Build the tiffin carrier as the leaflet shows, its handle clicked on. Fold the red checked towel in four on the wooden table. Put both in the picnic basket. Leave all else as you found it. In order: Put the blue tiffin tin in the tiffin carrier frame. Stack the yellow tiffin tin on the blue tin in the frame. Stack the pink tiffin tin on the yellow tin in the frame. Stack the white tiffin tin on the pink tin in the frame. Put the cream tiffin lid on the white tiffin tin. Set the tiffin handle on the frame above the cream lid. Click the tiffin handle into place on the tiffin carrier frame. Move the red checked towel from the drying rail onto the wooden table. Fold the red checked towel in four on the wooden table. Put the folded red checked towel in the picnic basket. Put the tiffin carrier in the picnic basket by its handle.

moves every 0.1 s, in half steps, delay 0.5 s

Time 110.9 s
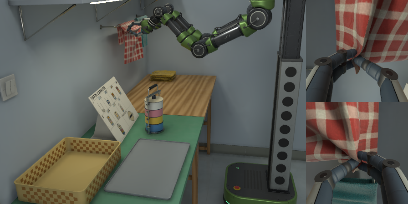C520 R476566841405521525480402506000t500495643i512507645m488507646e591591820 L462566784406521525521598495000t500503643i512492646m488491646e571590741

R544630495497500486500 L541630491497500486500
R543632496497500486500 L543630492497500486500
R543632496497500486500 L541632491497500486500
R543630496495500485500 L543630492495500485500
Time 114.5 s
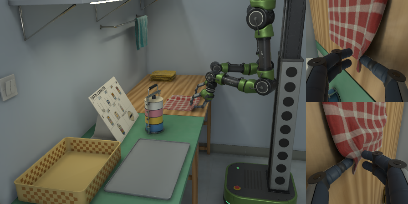C520 R576687818427565519437424517036t500473646i512526647m488526647e692636811 L561687758427566519564575484035t500526646i512474647m488474647e656637695

R506498499t500495501 L506496499501500503500
R509494497501500503500t500491501i500504500m500503500 L509492497t500509501i500497500m500497500
R518488495t500483501i500510500m500510500 L517488496t500517500i500490500m500490500
R524484492t500481500 L522482495t500518499
R534474488496504500500t500482499i500507500 L528474497504496498500t500517499
R536466485488512497500t500485499 L527466498507488493500t500513499
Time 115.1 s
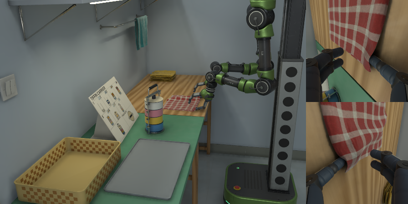C520 R576687818427565519437424517048t500468645i512533647m488533647e692636811 L561687758427566519564575484048t500532645i512467647m488467647e656637695

R524464482474528493500 L503462514516474482500
R504462479462542490500t500501500 L474460529524460470500t500498500
R488464478452554486500t500508501 L450462541529450462500t500493501
R481466478447560483500t500509501 L441464548532444457500t500492501
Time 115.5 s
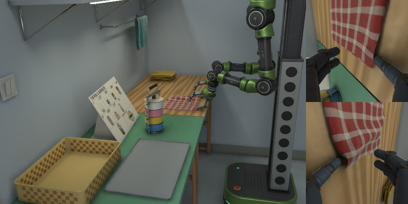C520 R579684817426565519438424517069t500455646i512542647m488542647e696635811 L564684758427565519563576484070t500546645i512458647m488458647e658637692

R477470476445564482500 L437468550534440455500
R478472472447566483500t500503500 L437472554532438454500t500497500
R478478464451566480500 L436478559527436453500
R477486459452568479500 L436484566523434453500
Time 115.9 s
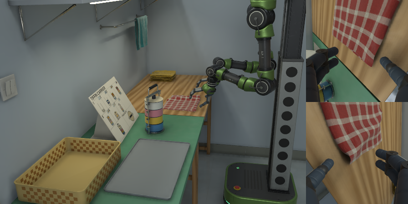C520 R582678814434572521441433544076t500449645i512543647m488543647e694636811 L562678761433573514574566507075t500550645i512457647m488457647e652638698

R474494452456568476500 L436492573519432453500
R472502447460570474500 L436498578514430452500
R470508443463568472500 L437506583510430452500
R470514440466568471500 L439512584507430452500
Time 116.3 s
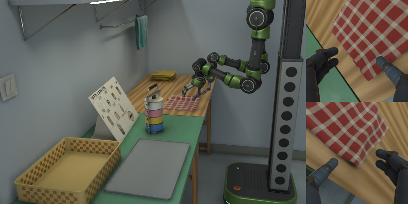C520 R578674810448583519456455578071t500455646i512543647m488543647e685637811 L553674769449586508580544541070t500545645i512457647m488457647e639638708

R470516440469562471500 L445516581503436454500
R473516445474556474500 L451516573503442459500
R480514457480542480500 L463514557502456468500
R489510469487528487500 L476510537501468479500
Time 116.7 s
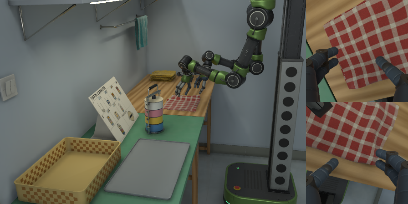C520 R573674801470595513493484598070t500456646i512543647m488543647e673638811 L541674783477597500561514578070t500544645i512457647m488457647e615631723

R495504482493516493500 L488504519
hold
L502498501500498500500
L503500499500500500500
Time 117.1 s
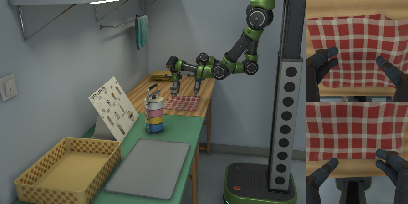C520 R569677791489599504525499597070t500456646i512543647m488543647e664638811 L532677797503600498533501595070t500544645i512457647m488457647e598620734

hold
hold
hold
hold
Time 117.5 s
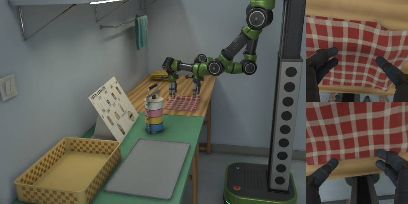C520 R568678789493600502532501595070t500456646i512543647m488543647e662638810 L531677799508600498526500597070t500544645i512457647m488457647e595617736

hold
R502500501
hold
hold
hold
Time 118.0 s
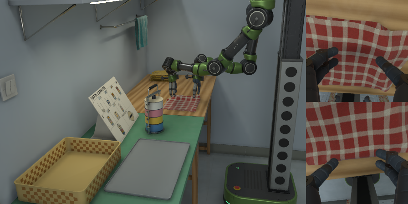C520 R568678789493600502532501595070t500456646i512543647m488543647e662638810 L531678799508600498526500597070t500544645i512457647m488457647e595617736

R493512503 L493512500
R485526505 L483528504
R480542509 L476542504
R480546509 L478548505
R487546506 L483546504
R493540503 L492540502
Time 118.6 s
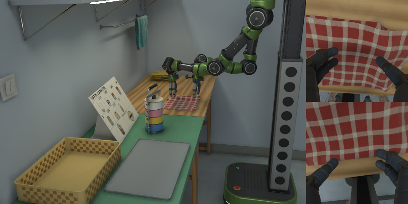C520 R568679790493600502532501595070t500456646i512543647m488543647e662638810 L531678799508600498526500597070t500544645i512457647m488457647e595617736

R500536500 L498534499
R502530501 L503530499
R503520499502500501500 L504520498
L503510499
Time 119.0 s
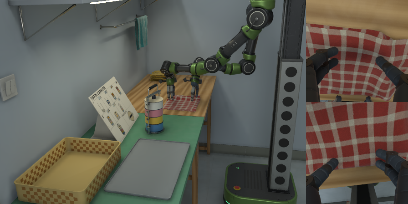C520 R564686791493600502532501595070t500456646i512543647m488543647e660637810 L526686800508600498526500597070t500544645i512457647m488457647e589612739

hold
Rt500504500i500496500m500496500 Lt500496500i500504500m500504500
R500504500t500505500i500495500m500495500 Lt500495500i500505500m500505500
Rt500505500i500495500 Lt500495500
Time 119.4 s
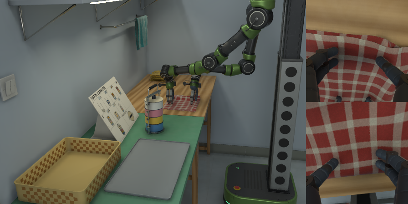C520 R564692791493600502532501595070t500456646i512543647m488543647e660637810 L526691800508600498526500597070t500544645i512457646m488457647e587609740

Rt500505500i500495500m500495500 Lt500495500i500505500m500505500
Rt500505500i500495500 Lt500495500i500505501m500505500
Rt500505500i500495500m500495501 Lt500495500m500505500
Rt500505500i500495500m500500501 Lt500495500i500500501m500505500
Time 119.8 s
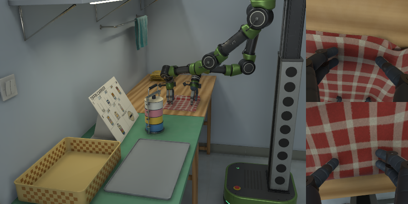C520 R564692791493600503532500595066t500458646i512540647m488542646e660637810 L526692800507600498526501597066t500542645i512458646m488460647e587609741

Rt500505500i500495500 L504504498t500495500m500505500
Rt500505500i500495500 Lt500495500m500505500
Rt500505500i500495500 Lt500495500m500505500
Rt500505500i500495500 Lt500495500m500505500
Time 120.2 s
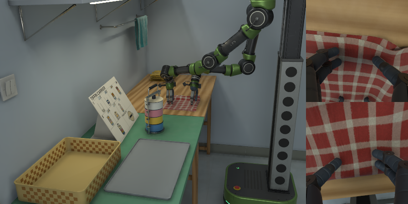C520 R564692791493600503532500595059t500463646i512535647m488541646e660637810 L526692800507600498526501597058t500537645i512459646m488464647e587609741

Rt500506500i500495500 Lt500495500m500505500
Rt500506500i500495500 Lt500495500m500505500
Rt500506500i500494500 Lt500495500m500505500
Rt500506500i500494500 Lt500495500m500506500
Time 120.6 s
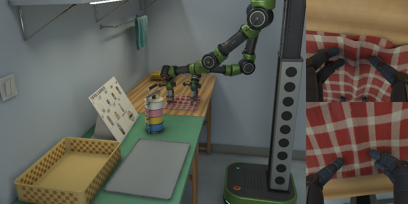C520 R564692791493600503532500595050t500468646i512529647m488541646e660637810 L526692800507600497526501597049t500531646i512459646m488470647e587609741

Rt500506500i500494500 Lt500495500m500506500
Rt500506500i500494500 Lt500495500m500506500
Rt500506500i500494500 Lt500495500m500506500
Rt500506500i500494500 Lt500495500m500506500
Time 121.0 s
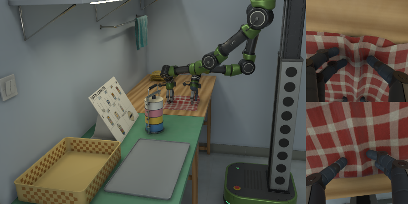C520 R564692791493600503532500595041t500475646i512524647m488541646e660637810 L526692800507600497526501597041t500526646i512459646m488476647e587609741

R503504499t500506500i500494500 Lt500495500m500506500
Rt500506500i500494500 Lt500495500m500506500
Rt500507499i500494499 Lt500495500m500506499
Rt500507499i500493499 Lt500494500m500507499
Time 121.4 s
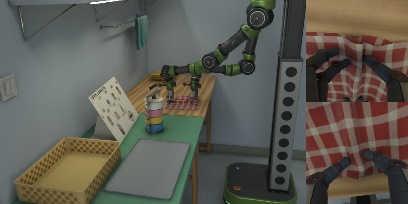C520 R564692791493600503532500595032t500481646i512517647m488541647e660637810 L526692800507600497526501597032t500520646i512459646m488482647e587609741

Rt500506499i500494499 Lt500494500m500507499
Rt500505500i500494500 Lt500494499m500507499
Rt500505500i500494499 Lt500494499m500507499
Rt500506500i500493499 Lt500494500m500503499
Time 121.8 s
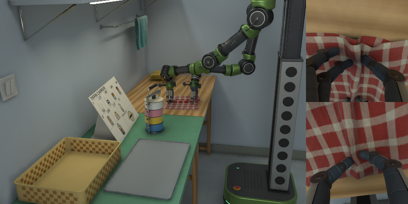C520 R564692791492600503532500595024t500486646i512512647m488542647e660637810 L526692800507600497526501597025t500515646i512459646m488486647e587609741

Rt500502499i500496498m500499500
Rt500508496i500490496m500493499 Lt500495500
Rt500515492i500485493m500487498 Lt500496498i500503500m500507498
Rt500518490i500482492m500485498 L504504498t500490494i500509499m500513495
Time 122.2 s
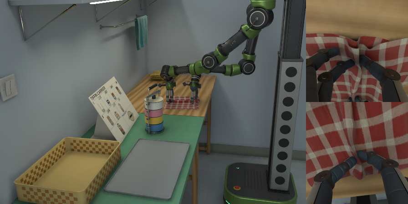C520 R564692791492600503532500595016t500491646i512509648m488541647e660637810 L526691800507600498526501597016t500509645i512460646m488490648e587609741

Lt500485491i500514498m500518493
Rt500517491i500482492m500493499 Lt500484491i500514498m500518492
Ri500481492
Li500506499m500518492
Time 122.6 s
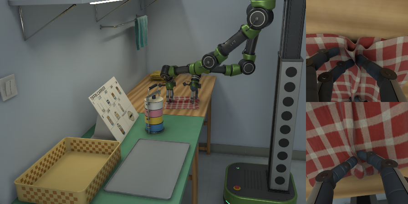C520 R564692791492600503532500595011t500494645i512508648m488536646e660637810 L526691800507600498526500597014t500505646i512460647m488489648e587609741

Rm500497500 Lt500486493i500504500m500519492
hold
Lt500485493
Lm500520492
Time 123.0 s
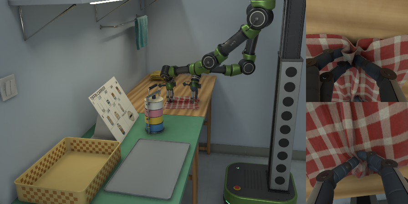C520 R563692791492600503532500595005t500496644i512508648m488527645e660637810 L526692800508600498526500597002t500501644i512473645m488490648e587609741

Rt500517492 Lt500485492i500504499
R503502499 L503502499t500485492
R504490500i500480492m500497499 L503490499m500521491
R505474503t500518491 L503474502i500504499
R505458508i500479491 L506456506503498499500t500485492m500522491
R505444510503500499500i500478491m500497500 L507442512504498500500i500502500
R508428517507500500500t500517491 L510428518509500501500
R511414524512500500500 L510414525512500500500m500523490
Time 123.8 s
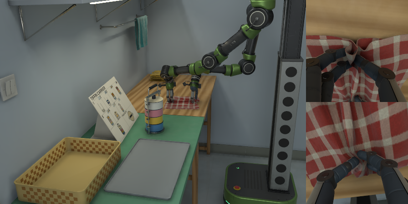C520 R563692791492600502532500595004t500496645i512509648m488526645e660637810 L526691800508600498526500597001t500501644i512475645m488490648e587609741

R509404530514500500500t500518491i500477490 L511406531514500500500i500501500
R511402531516500501500m500498500 L510402533514500500500i500501500
R508402531517500499500m500498499 L510400533516500501500
R509404530517500499500m500497499 L510404533514500500500
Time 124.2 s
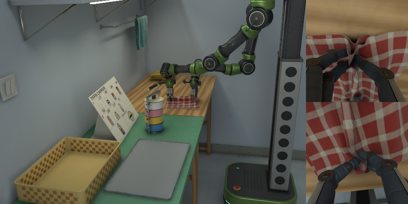C520 R564685793493600503532500595002t500498645i512510649m488523645e660637811 L527685802508600499525499597000t500499644i512478644m488490649e590613739

R508418524513498499500 L510418528513500499500
R507438519510500499500 L508438521510500499500
R505464510 L507462512
R504482505
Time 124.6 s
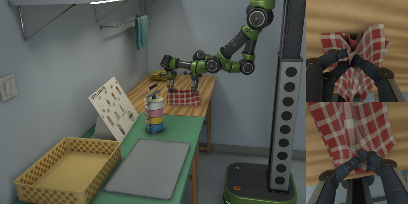C520 R565671797492599510532493595001t500498645i512510650m488522645e659637811 L528671806508600506525492596000t500499644i512479644m488490649e592614739

hold
hold
hold
hold
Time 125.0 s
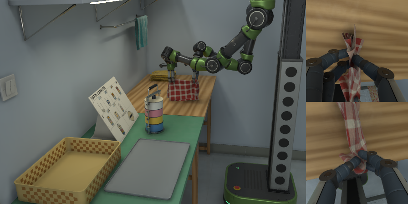C520 R566657802492598518531486594000t500498645i512510650m488521644e654637810 L529656812508599514525484596000t500499644i512480644m488490649e592614739

hold
hold
hold
hold
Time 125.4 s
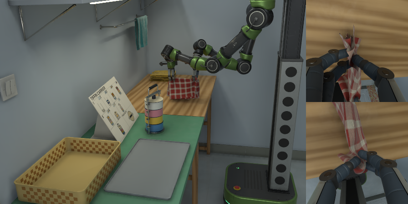C520 R567654803492598519532484593000t500498645i512510650m488521644e653636810 L530654813508599515525483595000t500499644i512480644m488490649e592614739

hold
hold
hold
hold
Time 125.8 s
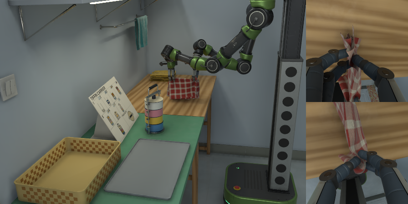C520 R567654803492598519532484594000t500498645i512510650m488521644e653636810 L530654813508599515525483595000t500499644i512480644m488490649e592614739

hold
hold
hold
hold
